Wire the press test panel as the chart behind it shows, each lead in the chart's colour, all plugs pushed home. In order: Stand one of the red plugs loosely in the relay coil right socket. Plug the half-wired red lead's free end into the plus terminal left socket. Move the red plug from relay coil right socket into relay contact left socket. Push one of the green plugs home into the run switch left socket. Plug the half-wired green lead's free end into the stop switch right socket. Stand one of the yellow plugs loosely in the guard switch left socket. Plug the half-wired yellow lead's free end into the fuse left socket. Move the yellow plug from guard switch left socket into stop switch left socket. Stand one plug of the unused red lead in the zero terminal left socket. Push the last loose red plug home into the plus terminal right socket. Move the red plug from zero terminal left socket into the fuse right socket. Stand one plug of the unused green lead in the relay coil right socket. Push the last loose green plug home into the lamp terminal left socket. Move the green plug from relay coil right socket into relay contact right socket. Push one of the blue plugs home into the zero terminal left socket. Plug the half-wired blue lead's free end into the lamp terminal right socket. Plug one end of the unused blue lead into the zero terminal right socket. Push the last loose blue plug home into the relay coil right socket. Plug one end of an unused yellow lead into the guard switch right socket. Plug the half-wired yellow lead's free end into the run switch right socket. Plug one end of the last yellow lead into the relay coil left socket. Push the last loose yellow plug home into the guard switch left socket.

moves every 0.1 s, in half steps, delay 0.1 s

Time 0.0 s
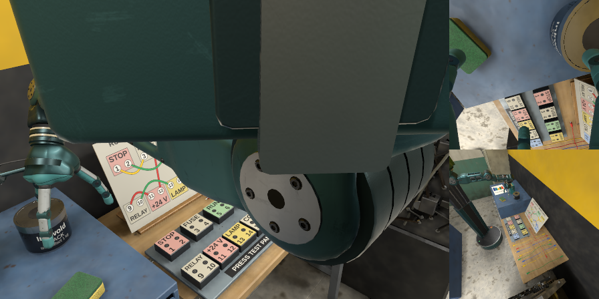C529 R412610395501600499502501600148t500416653i573542653m427542653e456536367

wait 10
R500500502
R498504508502496506500
R496510518502490514500
R496512530504484520500
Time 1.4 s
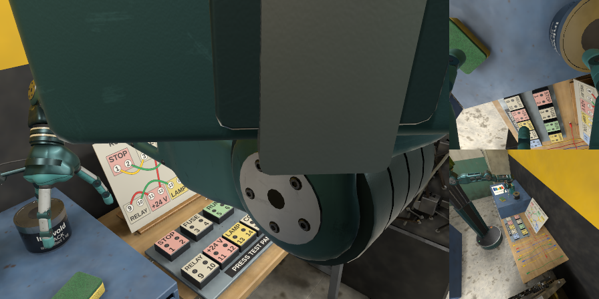C529 R411611396497600500499500600148t500416653i573542653m427542653e457537368

R496516540506478526500
R496516548510474534500e526532520
R498518552512470538500e532532518
R500514552514466542500e536542516
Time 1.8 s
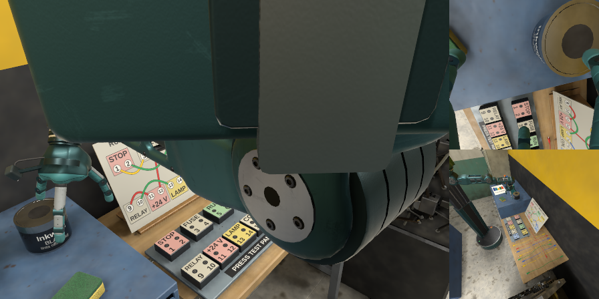C529 R410614404479598503485494599148t500416653i573542653m427542653e461543370

R506512550518462542500
R512508546520460542500
R518506538520460540500
R522502530522462536500
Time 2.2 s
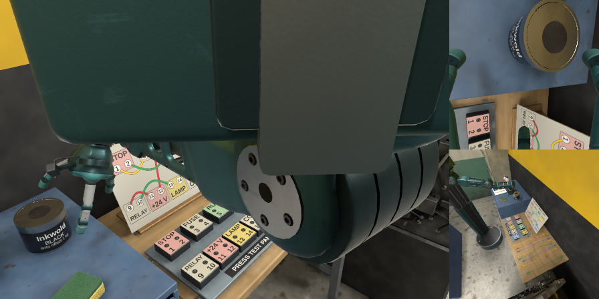C529 R411616416445583503461471588148t500416653i573542653m427542653e472555375

R524500522520466530500
R524500516518470526500
R520498510516476522500
R518500504512482516500
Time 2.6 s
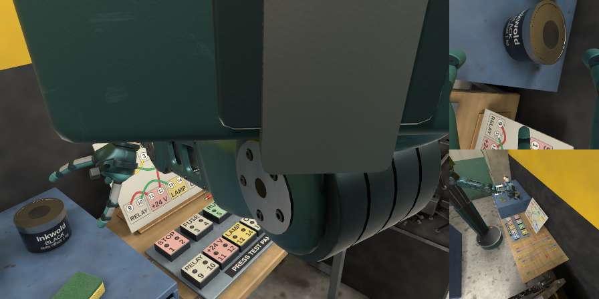C529 R415616421428569498450449571148t500416653i573542653m427542653e479564375

R510498502508488508500
R504500502
hold
R500500500500500500500
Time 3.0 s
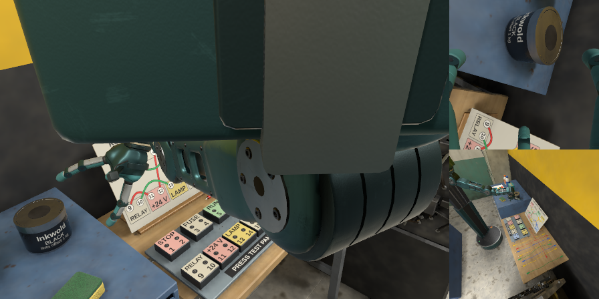C529 R417616421424565496448443564148t500416653i573542653m427542653e481565375

hold
Rt500501500i499500500m501500500
R498496504518488502500t500507500i494497500m506497500
R494492510544472502500t500512500i490494500m510494500
R492490506556462500500t500511500i490494500m510494500
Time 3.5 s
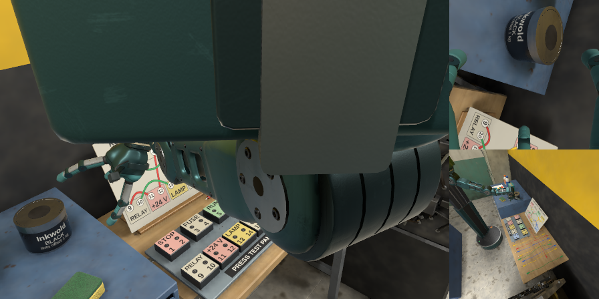C529 R417615422424564498445437554142t500421653i569540653m431540653e480569373

R496488500560458498500t500508500i491495500m509495500
R502486494560458494500t500505500i491495500m509495500
R508486488558458490500t500505500i491495500m509495500
R514484478556458486500t500506500i491495500m509495500
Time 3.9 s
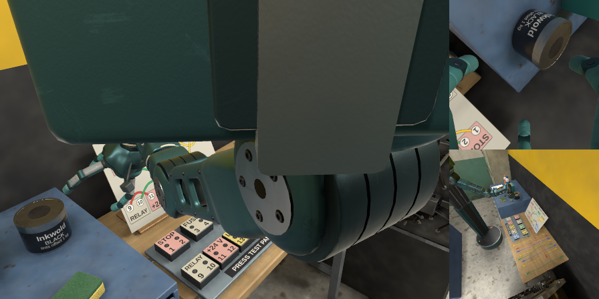C529 R417612422426567503433425503116t500432653i556533653m444533653e480581364

R520486468556458484500t500507500i491495500m509495500
R528488460554456480500t500508500i490494500m510494500
R536490452552456474500t500508500i490494500m510494500
R548494442548456468500t500508499i490494497m510494497
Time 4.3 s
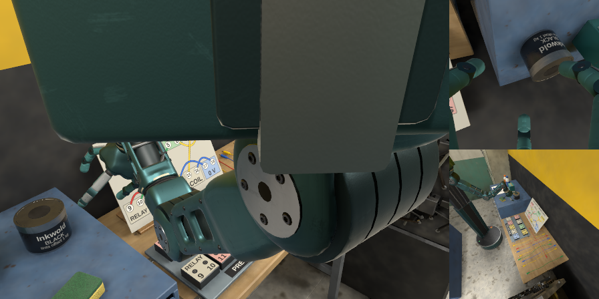C529 R421610416432573508431441457096t500439653i547527653m453527653e480590356

R557500434544458464500t500508500i490494492m510494492
R567504427538458458500t500508500i490494488m510494488
R575510421534458454500t500510498i489494487m511494487
R579518419526460452500t500512492i490494491m510494491
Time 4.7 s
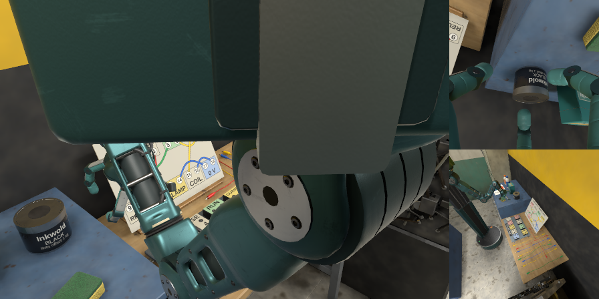C529 R437610400454587517443485419064t500451653i531518643m469518643e486604337

R579522421518462450500t500512489i491495496m509495496
R579526423510462448500t500512487
R581530423504462446500t500511491i495497499m505497499
R577532427500462446500t500508496i496498500m504497500
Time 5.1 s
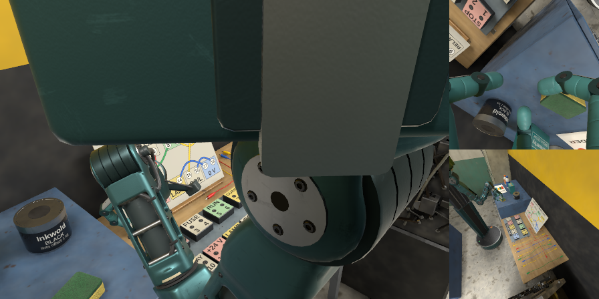C529 R456616383484597520469514406038t500468639i521512637m479512637e494611323

R571532435494464448500t500506499i497498500m503498500
R560528448492470454500t500505500
R546524460492476464500t500505500
R526516476494484478500t500503499i498499499m502499499
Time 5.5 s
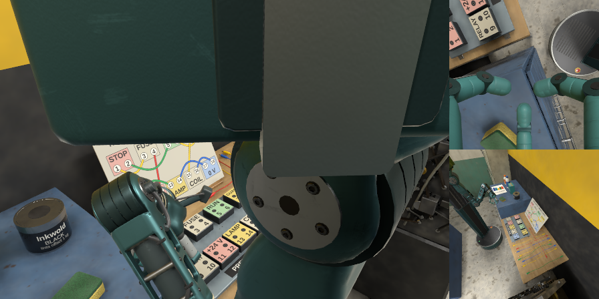C529 R471622370515597517500517401027t500476637i518510637m482510637e502614314

Rt500501500i499500500m501500500
Rt500502498i497498498m503498498
Rt500502500i501500500m499500500
hold
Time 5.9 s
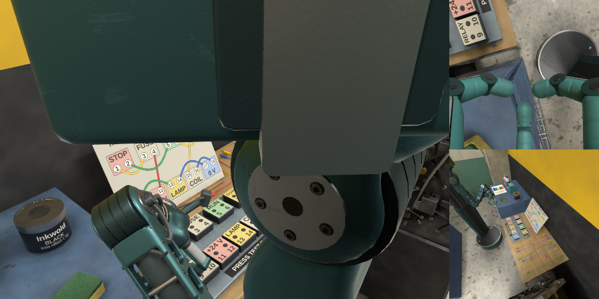C529 R474623368520597516506515401022t500479636i516509636m484509636e503615313

B500500497
B500500488
B500500477
R502500500 B500500466
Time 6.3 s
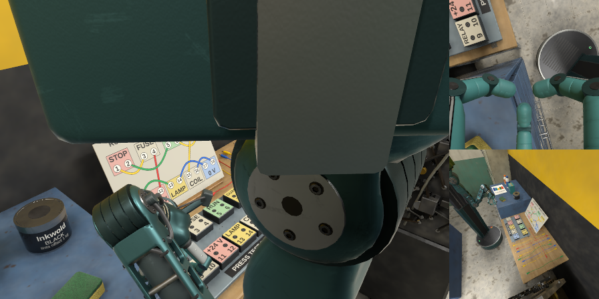C529 R476623368521597515503515401024t500480636i518510636m483510636e504615313

B500500457
R502500502 B500500448
B500500440
B500500434
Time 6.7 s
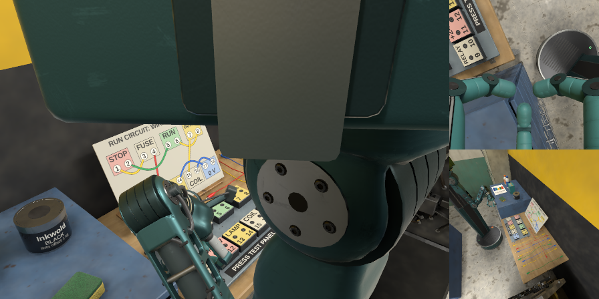C529 R488623373522597512489515402024t500480636i518510636m482510636e508615315

B500500429
R502500500 B500500425
B500500423
B500500422
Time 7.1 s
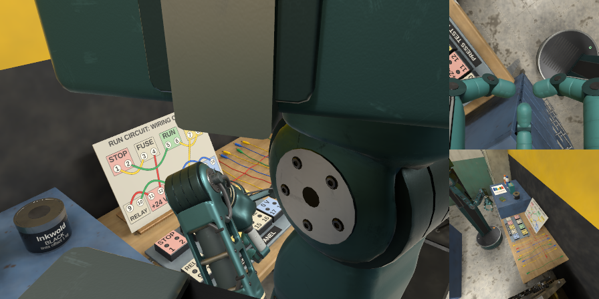C529 R505623377524597507471515406024t500480636i518510636m482510636e513615315

B500500422
B500500424
B500500428
B500500433
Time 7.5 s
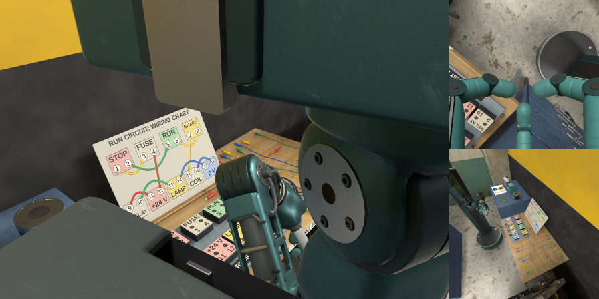C529 R528623376525597501449515415024t500480636i518510636m482510636e521615314

B500500440
B500500447
B500500456
B500500466
